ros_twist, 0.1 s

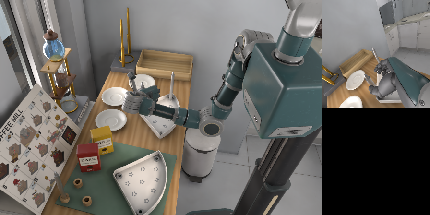R 384 -425 167, 18 -81 -55, -98 -21 0, 44, tips 15 17 124, 21 76 126, 4 76 126, -13 77 122, -28 79 109. Base. Camera 463 564 993, -12 -72 -69, -99 11 5

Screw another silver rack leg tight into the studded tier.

twist: {linear: {x: -0.008, y: 0.032, z: 0.119}, angular: {x: 0.01, y: 0.02, z: 0.57}}
gripper: {position: 0.044}
thumb: {thumb_x: 0.000, thumb_y: 0.000, thumb_z: 0.000}
index: {index_x: 0.000, index_y: 0.000, index_z: 0.000}
middle: {middle_x: 0.000, middle_y: 0.000, middle_z: 0.000}
ring: {ring_x: 0.000, ring_y: 0.000, ring_z: 0.000}
little: {little_x: 0.000, little_y: 0.000, little_z: 0.000}
cmd_vel: {linear: {x: 0.000, y: 0.000}, angular: {z: 0.00}}
